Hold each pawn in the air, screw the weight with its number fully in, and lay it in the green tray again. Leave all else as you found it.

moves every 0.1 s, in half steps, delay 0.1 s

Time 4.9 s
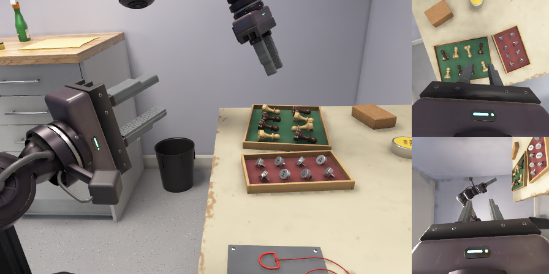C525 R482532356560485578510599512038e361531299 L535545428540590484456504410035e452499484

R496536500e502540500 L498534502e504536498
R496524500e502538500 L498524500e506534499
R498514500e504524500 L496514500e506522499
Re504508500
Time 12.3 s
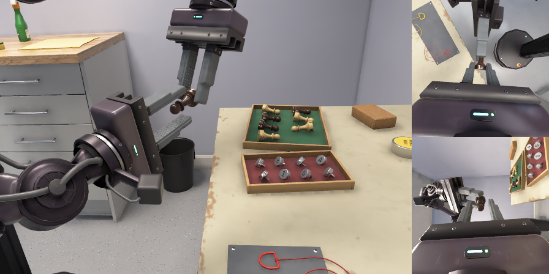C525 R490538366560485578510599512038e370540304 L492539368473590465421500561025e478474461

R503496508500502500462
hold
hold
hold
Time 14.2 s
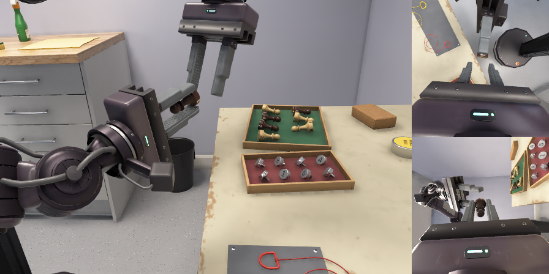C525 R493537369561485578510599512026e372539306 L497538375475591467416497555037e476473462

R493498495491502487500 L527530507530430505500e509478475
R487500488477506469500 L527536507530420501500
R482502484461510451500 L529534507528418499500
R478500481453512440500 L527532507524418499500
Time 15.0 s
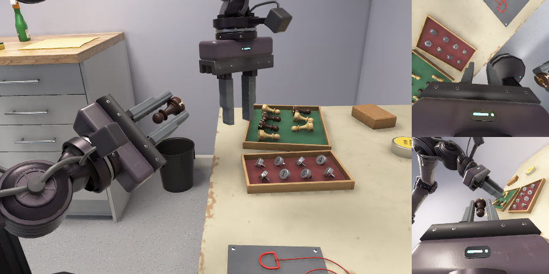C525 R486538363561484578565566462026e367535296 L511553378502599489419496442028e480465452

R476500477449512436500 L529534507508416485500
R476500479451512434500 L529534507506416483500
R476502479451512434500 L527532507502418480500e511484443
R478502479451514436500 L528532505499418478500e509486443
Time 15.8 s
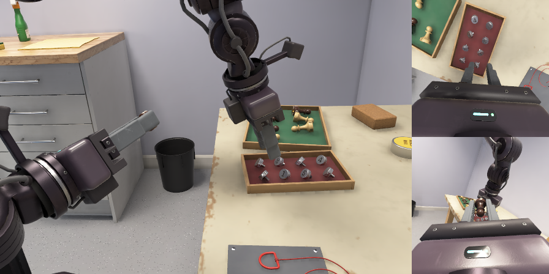C525 R478539353561485578562448441026e361524285 L525569381532594514532504405028e484462431

R487500490474506467500 L514516504492456481500
R490498497486502482500 L506506503495478489500
L500500502
hold
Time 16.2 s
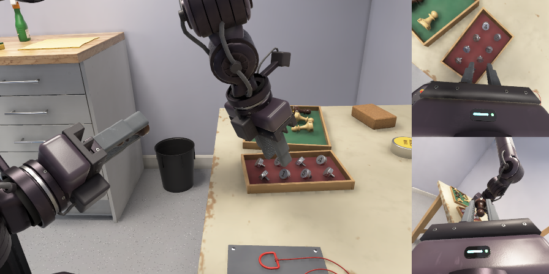C525 R476540351560485578546427450026e359522282 L529572381538591520557494418028e486465425

R498498500500500500500
hold
hold
hold
R498498502
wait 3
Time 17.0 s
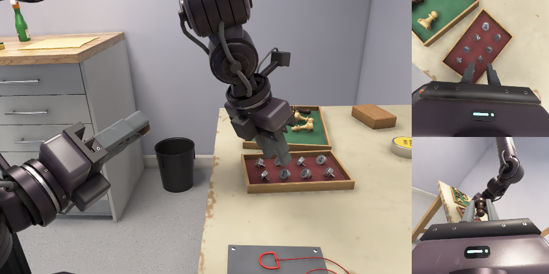C525 R476540351560485578547427450026e360521282 L529572381538591519556494418028e486465425

L505516505500498500500
L511534509
L513540510
L515536510
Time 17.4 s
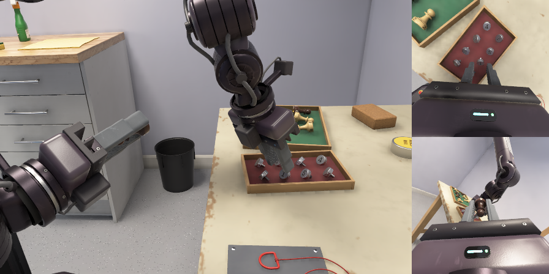C525 R476540351561485578547427450026e360521282 L531577383537591520557495418028e486467424

L509524507
L502510502500500500471e500502480
L498502502e500498484
L498498500
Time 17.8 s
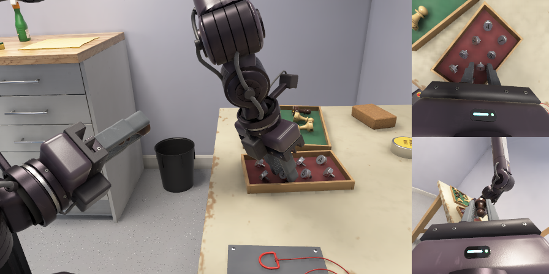C525 R476540351560485578547427450026e360521282 L533582384537591520557495418028e487469422

hold
hold
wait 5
L496498502
hold
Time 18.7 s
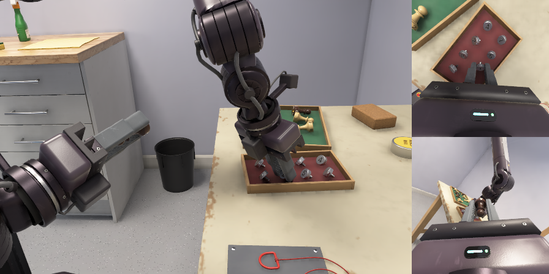C525 R476540351560485578547427450026e360521282 L533582384537591520557495418018e487469421

L498498502
L498498502
hold
L498494502
L496474502
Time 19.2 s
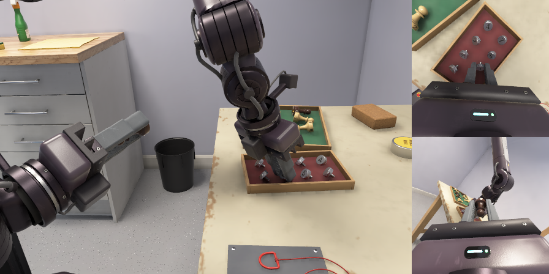C525 R476540351560485578547427450026e360521282 L533582384537591520557495418018e487469422

L494454499500506502500
L486448496501526512500
L476452495501548524500
L468454494499566530500
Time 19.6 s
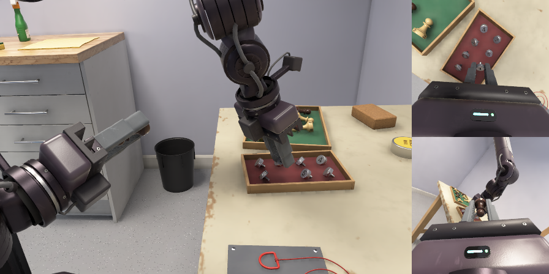C525 R476540351560485578547427450026e360521282 L531574383533593515545498411018e486465427

L464458494494578532500
L464458494491584527500e482494568
L465458492487584523500
L462460494484584520500
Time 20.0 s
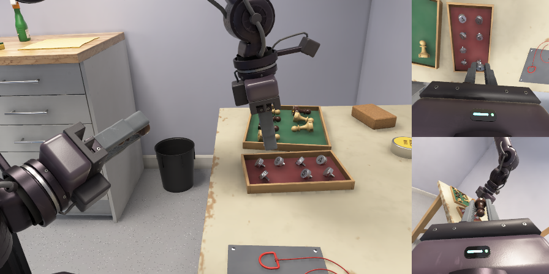C525 R476540351560485578547427450026e360521282 L524564382516599495487497401018e482460442

L462458494478586516500
R500498502 L463458492475584511500
R503498508 L462458494471584507500
R511496513 L462460494468582502500
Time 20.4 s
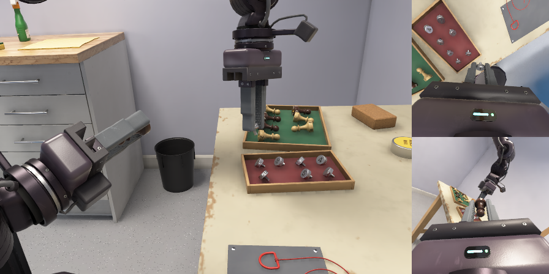C525 R476540352560485578547427450026e360522282 L516556380495597474432478430018e477461454

R516496520 L462460494462580500500e491520529
R523494527 L462458494458578495500
R527494531 L462458494455576493500
R528492535 L462458494451574488500
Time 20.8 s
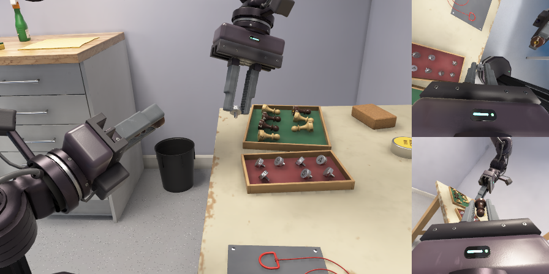C525 R481539357560485578547427450026e364522285 L508547378475586455406468491018e474466463

R530492536 L462458494447570486500
R530492536 L462460494446564482500
R526492533e539494525 L464464494446556482500
R523494527e536492522 L469474492461538487500
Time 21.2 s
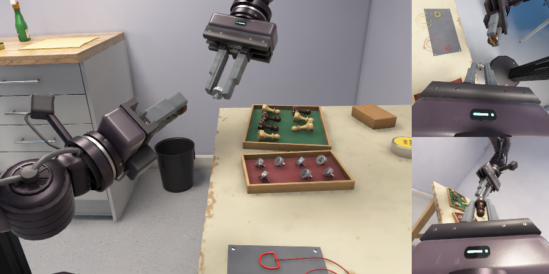C525 R488538365560485578547427450026e372523290 L501538377458569441413488548018e471469468

R518496522 L477486489479520493500
R510496515 L481494490490508497500
R505496507 L487498492
R500496504
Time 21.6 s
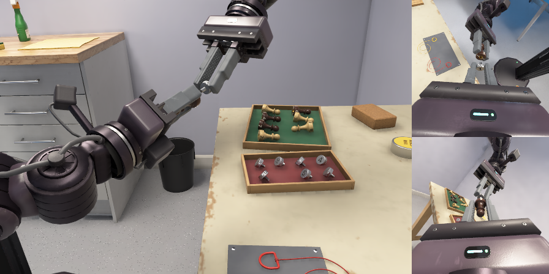C525 R492537369561485578547427450026e377522293 L497536374452562438421500561018e471472470

L494498499
hold
hold
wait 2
L494498503
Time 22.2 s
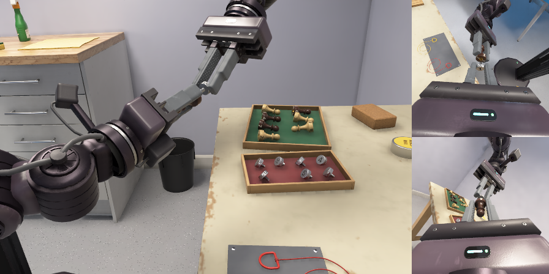C525 R493537369560485578547427450026e378522294 L497536374452562438421500561018e471472470

hold
hold
hold
L492500497500502500500
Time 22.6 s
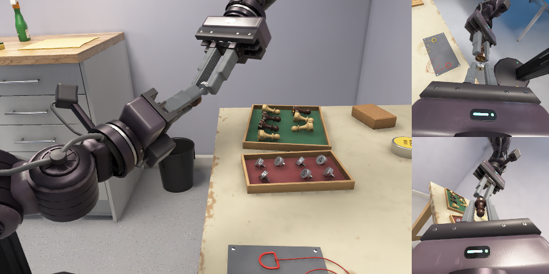C525 R493537369560485578547427450026e378522294 L497536374452562438421500561018e471472470

L487502490500504502500
L487502490
L491500495498500500500
L492498497
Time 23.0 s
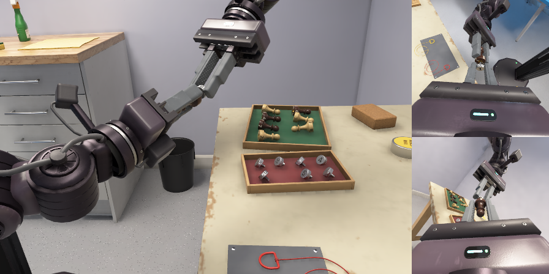C525 R493537369561485578547427450026e378522294 L495537372450561438422499562018e472471469

L492498497
L492498497
R498498500505498505500
R498498502530494536500 L492498499
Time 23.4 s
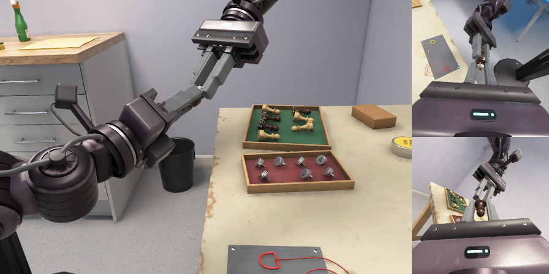C525 R492537369560484578547428449026e378522294 L495537371451561438422500562018e472472469

R498498504556488571500
R498498504570484587500
R498498504572484589500
R498498504572484589500
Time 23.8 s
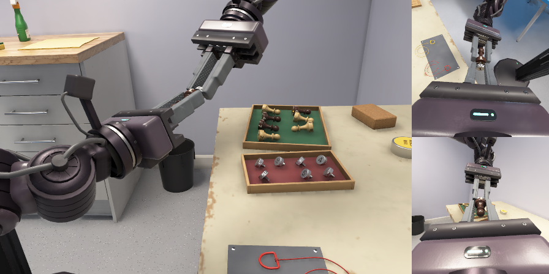C525 R492537369562484577576487436026e375527295 L495537371451561438422500562018e472472469

R498498504572484589500
R498498504572484589500
R498498504574484589500
R498498504574484589500
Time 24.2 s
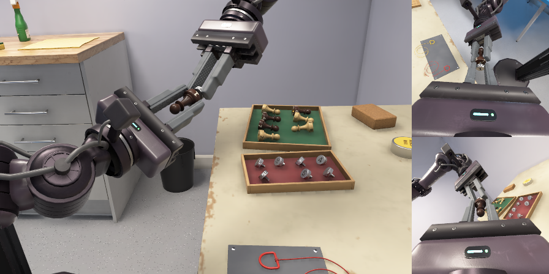C525 R493537369563485576563567461026e372534299 L494537371451561438422500562018e472472469

R498498504572484589500
R498498504572484589500
R498498504574484589500
R498498504574484589500
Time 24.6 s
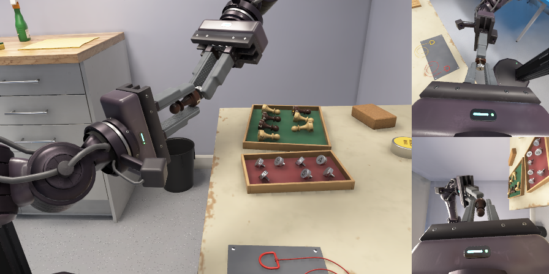C525 R493537369564487575504599514026e370540305 L494537371450561438422500562018e472472469

R498498504572484587500
R498496504572484587500 L494498499
R498496504574484589500
R498496504574484589500
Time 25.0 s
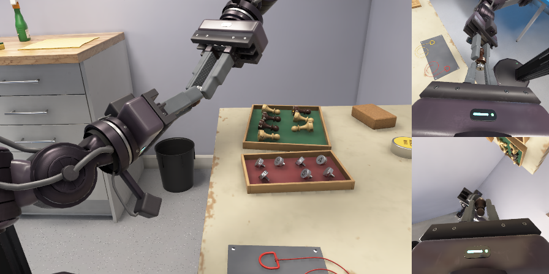C525 R493537369563488576443559557026e371545313 L494537371451561438422500562018e472472469

R498496504572484589500
R500496502572484589500
R500498502574486589500
R500498502572486589500
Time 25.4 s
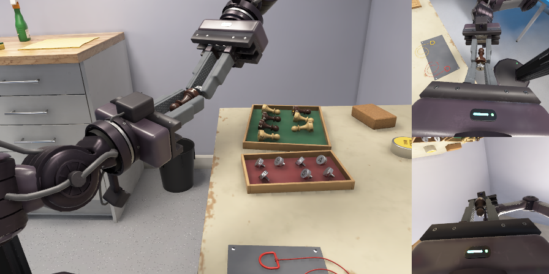C525 R492537369561489578422476558026e374546320 L494537371451561438422500562018e472472469

R498498502572486589500e514498520
R498496502572486589500e509498505 L496498504
R498498502567486582500e506496499 L497498506
R500498500540492551500 L499496506
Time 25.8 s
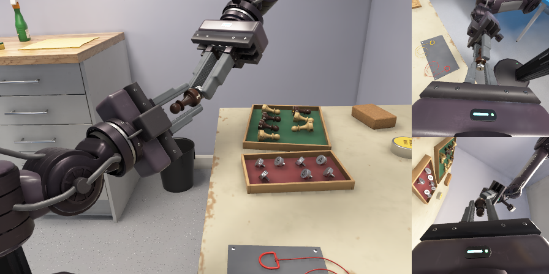C525 R492537369560487579458411517026e376547325 L495537371450561438422500562018e472472469

R498498498514498518500 L501496508
hold
hold
hold
L496498502500500500500
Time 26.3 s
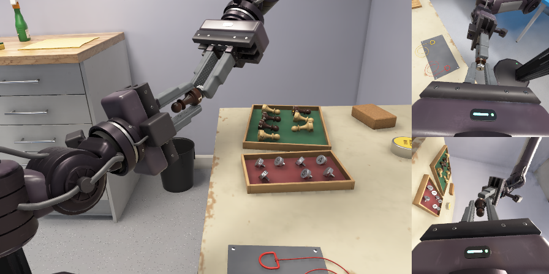C525 R493537370560487579472404505026e377546325 L495537372450560438422500562018e472472469

hold
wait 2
L496498502
hold
hold
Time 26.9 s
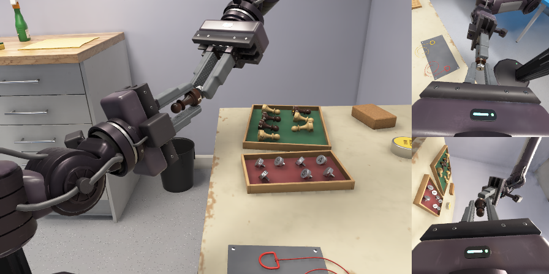C525 R493537369560487579472404505026e376547325 L495537371450560438422500562018e472472469

hold
hold
L496498504500500500512
hold
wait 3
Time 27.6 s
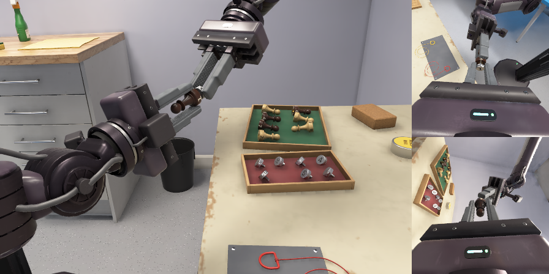C525 R493537369560487579472404505026e376547325 L495537371450560438422500562022e472472469

hold
R498498502484504480500 L496496504508486519500
R498498502454510442500 L498496504521460559500
R496498500435514418500 L498496504532446586500
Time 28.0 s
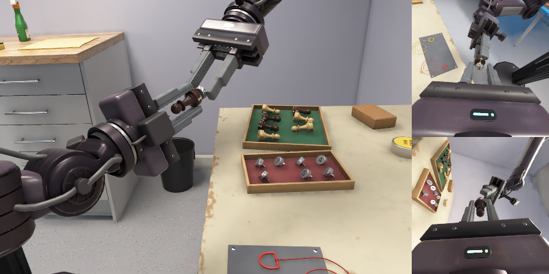C525 R493537369561487579461409515026e376547324 L495537371449557436417487555030e472474469

R498498500430516413500 L498498504535446595500
R496498500428516413500 L496498502537452599500
R496496500428516411500 L494496501539458601500
R496498500433516416500 L494496501539468597500
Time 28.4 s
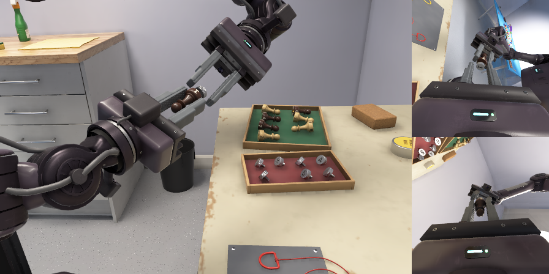C525 R493537369562489578423472557026e374545317 L495537372441534427440421511030e472484471

R496498500442514429500 L494496501534476585500
R496498500449512436500 L494496503533482576500
R496498500444512429500 L496496504543482580500
R496496502435514420500 L496498504559482583500
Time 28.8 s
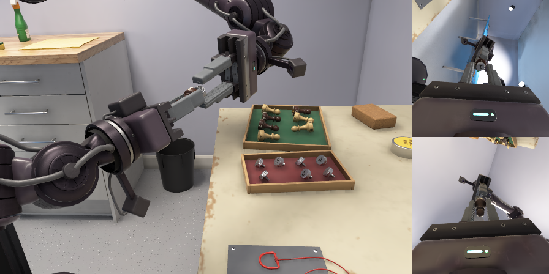C525 R493537369563488577433542561026e372543310 L495537372438516423501402479030e472488471

R498496500430516413500 L494496501566482586500
R498498500430516411500 L494496501568484587500
R496498500430516411500 L494496503570484587500
R496498500428516411500 L496496504570484587500
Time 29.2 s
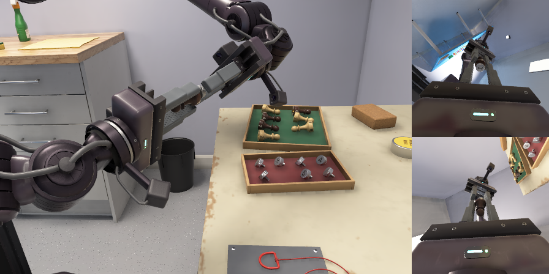C525 R493537369564487576487595527026e371539304 L495537372438514423560445442030e472489471

R496496502430516411500 L494496503568484587500
R496498502430516411500 L494496503568484587500
R496498502430516411500 L494496503570484587500
R498496500430516411500 L496496504570484587500
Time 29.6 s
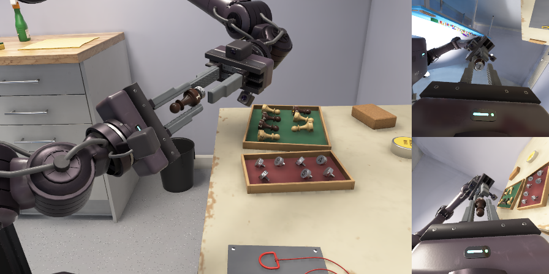C525 R493537369563485576552581473026e372533298 L495537372438514422578526443030e471489472

R498498500430516411500 L496496504568484587500
R496498500430516411500 L494496503570484589500
R496498500430518411500 L494496503572484591500
R498498502430518411500 L494496503570484589500
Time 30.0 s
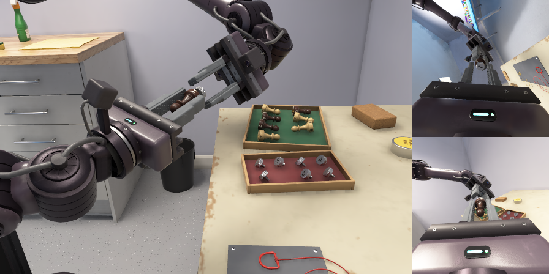C525 R493537369562483577578508439026e376526295 L495537372438514422540590484030e471489472

R498498502428516413500 L494496503561486578500
R496498502430516413500 L494496503547490560482
R496498500451510438500 L496496504528494535500
R496498500479504475500 L496496504511498513500
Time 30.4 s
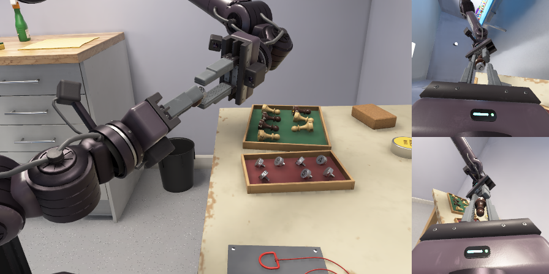C525 R493537369561484578550432447026e380518293 L495537372438514423489596526030e472489471

hold
hold
hold
R498498500502500500500
R498498500523496527500 L494496503479504473500
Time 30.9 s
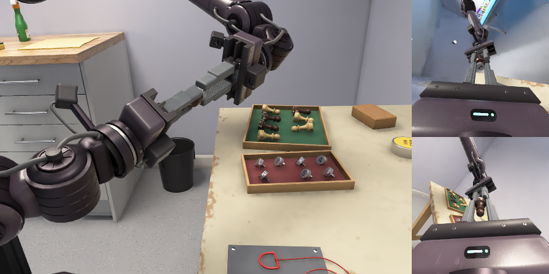C525 R492537369561485578546427450026e381516293 L495537372438514423486595528018e472488471

R498498500551488562500 L494496501449510436500
R496498500567486582500 L492496501433514416500
R496498502572486587500 L492496503430516411500
R498498502572484589500 L492496503430516409500
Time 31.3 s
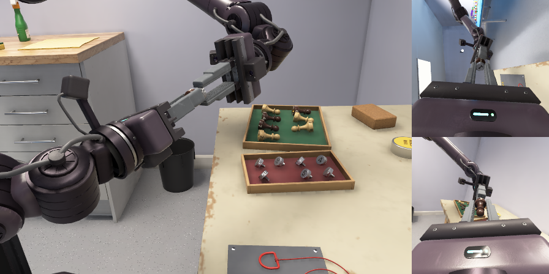C525 R493537369561484577572470437026e378521294 L495537371438513422526596496018e472489472

R498498502570482589500 L494496501430516409500
R498498502570484587500 L494496501430516411500
R498498502570486587500 L494496501430516411500e500500496
R498498502570484589500 L494496501430514409500
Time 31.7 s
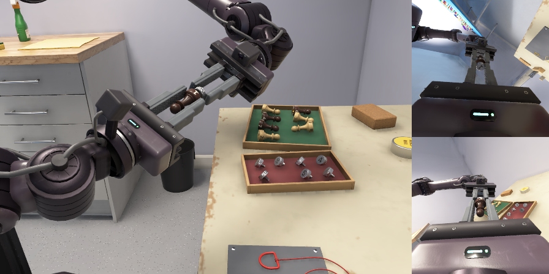C525 R493537369563484576570554453026e374529296 L495537371438513423573544449018e472488471

R498498502572484589500 L494496501430514409500
R498496502572484587500 L496496502428516411500
R496498504570484587500e499518524 L494498501430516411500e502498498
R496498504570484587500 L494498501430514411500
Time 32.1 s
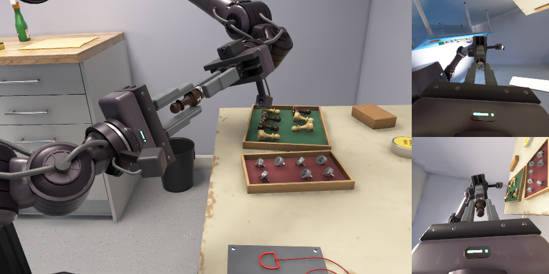C525 R493537369564486575517598504026e371536301 L495537371438514423567459438018e472488471

R496496504572484587500 L494496503428514411500
R498496504572484587500 L496496502428514409500
R498496502572482587500 L496498502430514409500
R498498502572482587500 L494498501430516411500
